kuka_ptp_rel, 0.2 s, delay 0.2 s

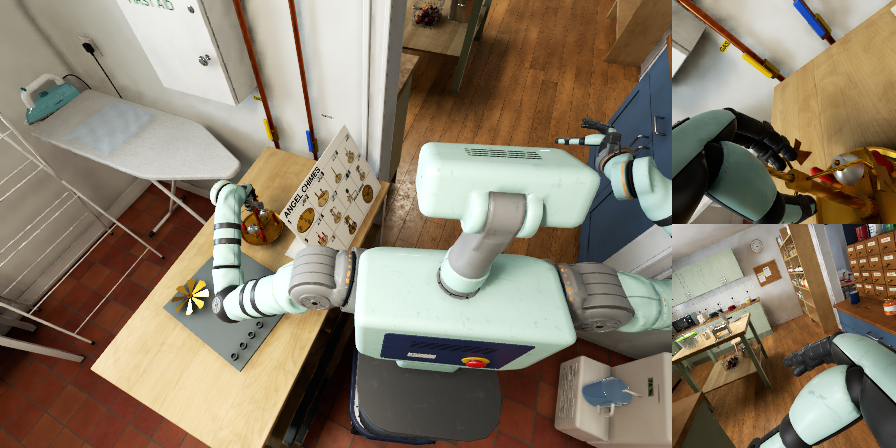R joints -3 85 20 138 -157 65 -64, 436 -323 1301, 71 60 -37, 65 -76 3, 81, tips 13 -10 103, 18 89 104, 3 90 105. L joints -6 49 26 103 73 -85 25, 382 547 1016, 3 5 -100, -99 -16 -4, 33, tips 12 -17 105, 20 -61 105, 5 -62 105. Torso joints 374. Base. Camera -234 143 1871, 54 11 -83, 11 -99 -6

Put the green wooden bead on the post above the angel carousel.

L: PTP_REL {A1 0.12, A2 4.40, A3 1.76, A4 1.24, A5 5.58, A6 -3.39, A7 2.59}
L: GRIP(32.3)
L: SET_middle({middle_x 0.0, middle_y 1.3, middle_z 0.1})
